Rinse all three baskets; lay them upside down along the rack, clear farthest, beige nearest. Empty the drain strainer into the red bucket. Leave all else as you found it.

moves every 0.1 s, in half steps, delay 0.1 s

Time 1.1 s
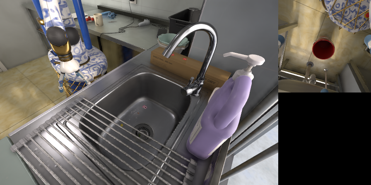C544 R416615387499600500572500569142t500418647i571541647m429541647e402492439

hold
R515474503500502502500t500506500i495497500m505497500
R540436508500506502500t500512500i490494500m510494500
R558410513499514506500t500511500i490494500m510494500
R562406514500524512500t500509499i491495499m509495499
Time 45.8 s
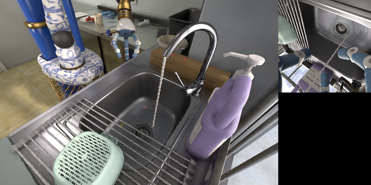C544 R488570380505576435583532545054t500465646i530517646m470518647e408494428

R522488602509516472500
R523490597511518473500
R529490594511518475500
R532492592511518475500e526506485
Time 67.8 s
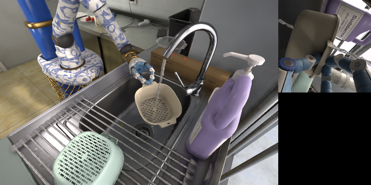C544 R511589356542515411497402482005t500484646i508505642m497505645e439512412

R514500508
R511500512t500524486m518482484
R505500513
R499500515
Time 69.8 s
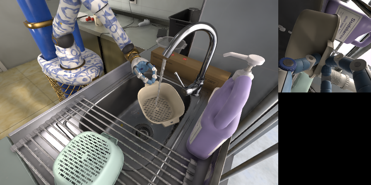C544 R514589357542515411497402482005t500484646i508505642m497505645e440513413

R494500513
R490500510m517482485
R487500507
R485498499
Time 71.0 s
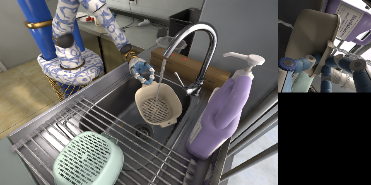C544 R511589356542515411497402482005t500484646i507505642m497505645e439512412

R514500508
R511500512
R507500513
hold
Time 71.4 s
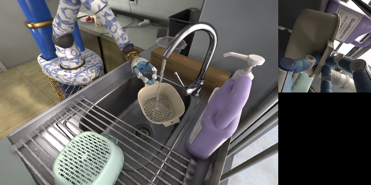C544 R514589358542515411497402482005t500484646i507505642m497505645e440513412

R501498504
hold
hold
hold
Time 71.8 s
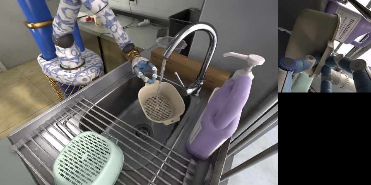C544 R514589359542515411497402482005t500484646i507505642m497505645e440513412

hold
hold
hold
hold
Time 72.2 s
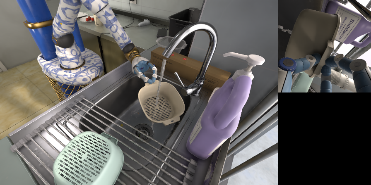C544 R514589359542515411497402482005t500484646i507505642m497505645e440513412

hold
hold
hold
hold
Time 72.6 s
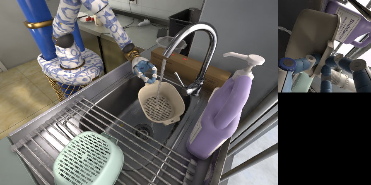C544 R514589359542515411497402482005t500484646i507505642m497505645e440513412

hold
hold
hold
hold
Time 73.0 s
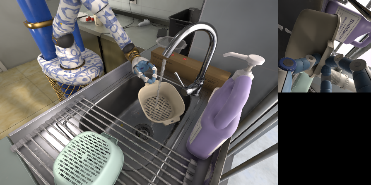C544 R514589359542515411497402482005t500484646i507505642m497505645e440513412

hold
hold
hold
hold
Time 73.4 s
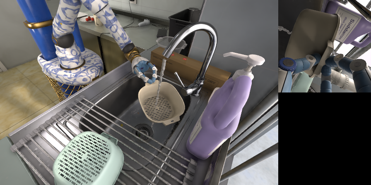C544 R514589359542515411497402482005t500484646i507505642m497505645e440513412

hold
hold
hold
hold
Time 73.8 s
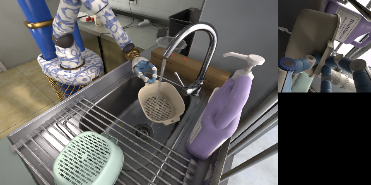C544 R514589359542515411497402482005t500484646i507505642m497505645e440513412

hold
hold
hold
hold
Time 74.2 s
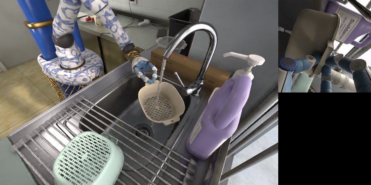C544 R514589359542515411497402482005t500484646i507505642m497505645e440513412

Rt500524485m516482485
hold
hold
hold
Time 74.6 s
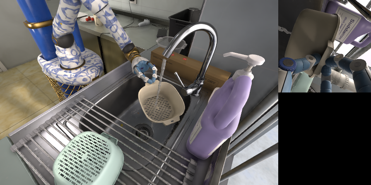C544 R514589359542515411497402482005t500484646i507505642m497505645e440513412

hold
hold
hold
hold
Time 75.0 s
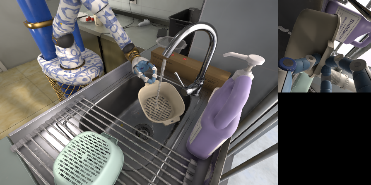C544 R514589359542515411497402482005t500484646i507505642m497505645e440513412

hold
hold
hold
hold
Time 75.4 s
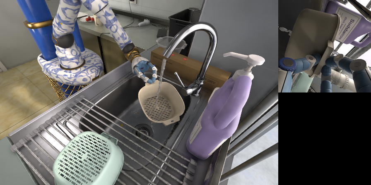C544 R514589359542515411497402482005t500484646i507505642m497505645e440513412

hold
R486492503497498515500
R474484505494496532500
R467478507494494540500
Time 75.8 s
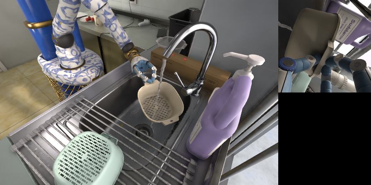C544 R512588359542517411505402483005t500484646i507505642m497505645e439512413

R469478506494494540500
R469478506493496538500
R469480508493496538500
R469480508494496540500
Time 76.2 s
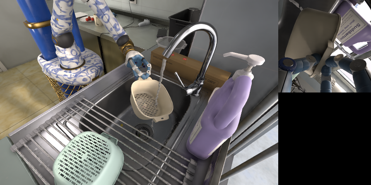C544 R506584360539524411533406489005t500484646i507506642m497505645e431505418

R469480506494496540500
R472480503494496540500
R474480503494496540500
R474480503494494540500
